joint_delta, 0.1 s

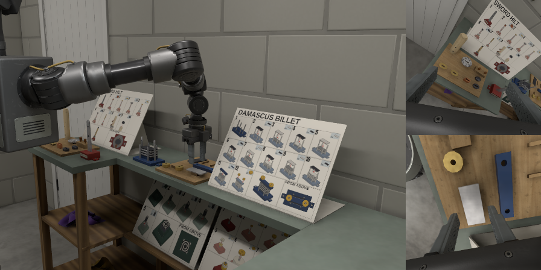R joints 112 51 -129 94 -66 12 -128, 522 -443 893, 0 1 -100, 98 -18 0, 46. L joints 34 147 -40 144 -5 12 -32, 351 426 1176, 73 -23 -64, 2 -93 36, 110. Torso joints 697. Base. Camera -618 -1226 1306, 81 54 -23, 56 -83 1

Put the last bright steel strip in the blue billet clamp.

R496498498501500494502500 L500501501501500499501500 B500500500
